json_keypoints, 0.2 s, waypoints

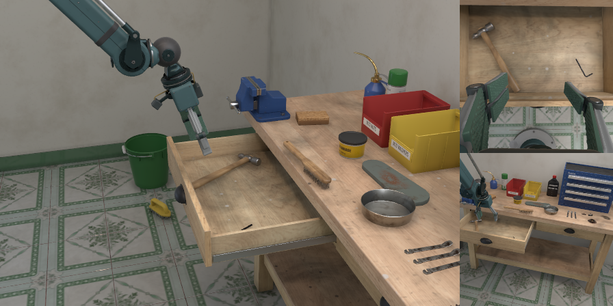R 633 605 216, 23 20 -95, 69 -72 2, 118. Camera 1467 -664 931, -45 77 -45, 87 50 -1
{"arm": {"points": [605.3, 581.0, 329.8, 585.7, 655.2, 214.6, 680.8, 555.2, 216.7]}}

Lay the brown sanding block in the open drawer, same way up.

{"arm": {"points": [639.4, 620.7, 339.1, 623.5, 697.0, 224.7, 716.0, 594.6, 226.7]}}
